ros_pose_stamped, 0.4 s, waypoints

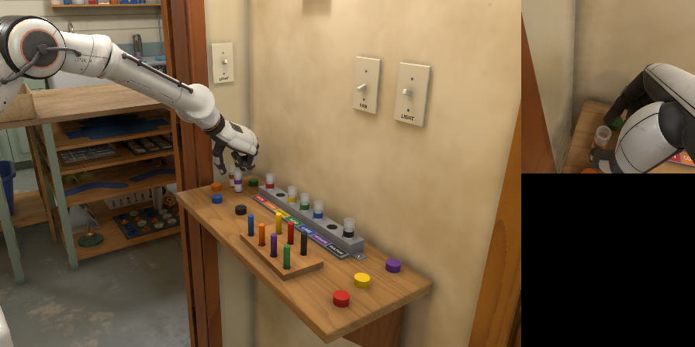R 854 221 63, 11 36 -93, 96 -28 0, 24, tips 22 35 176, 21 99 178, 9 61 105, -14 57 94, -30 55 85. Camera 161 -786 528, 58 73 -37, 78 -62 -1
pose: {position: {x: 0.8540, y: 0.2212, z: 0.0635}, orientation: {x: -0.786, y: -0.588, z: -0.153, w: 0.114}}
gripper: {position: 0.0237}
thumb: {thumb_x: 0.0216, thumb_y: 0.0351, thumb_z: 0.1763}
index: {index_x: 0.0214, index_y: 0.0988, index_z: 0.1779}
middle: {middle_x: 0.0090, middle_y: 0.0614, middle_z: 0.1051}
ring: {ring_x: -0.0137, ring_y: 0.0572, ring_z: 0.0940}
little: {little_x: -0.0304, little_y: 0.0554, little_z: 0.0845}

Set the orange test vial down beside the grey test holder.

pose: {position: {x: 0.8538, y: 0.2213, z: 0.0630}, orientation: {x: -0.786, y: -0.588, z: -0.152, w: 0.114}}
gripper: {position: 0.0171}
thumb: {thumb_x: 0.0216, thumb_y: 0.0391, thumb_z: 0.1763}
index: {index_x: 0.0214, index_y: 0.0938, index_z: 0.1779}
middle: {middle_x: 0.0088, middle_y: 0.0612, middle_z: 0.1052}
ring: {ring_x: -0.0138, ring_y: 0.0575, ring_z: 0.0939}
little: {little_x: -0.0301, little_y: 0.0553, little_z: 0.0840}
